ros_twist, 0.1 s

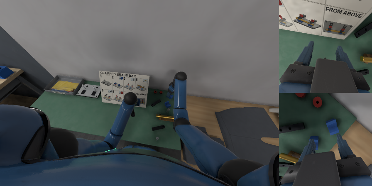R 617 -197 945, 9 1 -100, 69 -72 6, 61. L 458 102 963, 37 0 -93, 0 -100 0, 65. Base. Head 9 54. Camera 102 11 1621, 57 9 -81, 15 -99 0

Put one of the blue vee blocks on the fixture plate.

right_twist: {linear: {x: 0.077, y: -0.036, z: -0.047}, angular: {x: 0.01, y: 0.27, z: 0.45}}
right_gripper: {position: 0.061}
left_twist: {linear: {x: 0.000, y: 0.000, z: 0.000}, angular: {x: 0.00, y: 0.00, z: 0.00}}
left_gripper: {position: 0.065}
cmd_vel: {linear: {x: 0.000, y: 0.000}, angular: {z: 0.00}}
head: {pan: 0.00, tilt: 0.00}
